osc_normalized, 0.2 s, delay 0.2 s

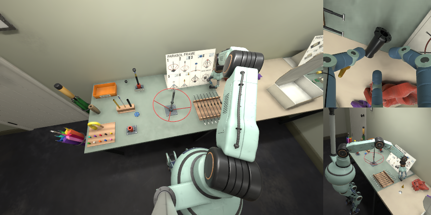R 549 -360 51, -5 -25 -97, 99 -17 -1, 45, tips 0 -31 146, 26 15 146, -26 15 146. Base. Camera 35 199 774, 45 -8 -89, -18 -98 0

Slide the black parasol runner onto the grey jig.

[-0.007, 0.000, -0.034, -0.014, 0.003, -0.001, 0.38, 0.000, 0.000, 0.000, 0.000, 0.000, 0.000, 0.000, 0.000, 0.000, 0.000, 0.000, 0.000]
